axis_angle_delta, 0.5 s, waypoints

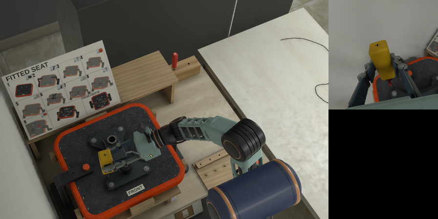R 411 341 452, 17 92 -35, 98 -18 0, 41. Base. Camera -265 526 1865, 46 -27 -84, -47 -88 3

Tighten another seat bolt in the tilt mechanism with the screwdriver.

position: -0.2 -0.6 -2.3; rotation: 0.89 -0.24 -0.40 0.1; gripper: 2.8
base: 0.0 0.0 0.0
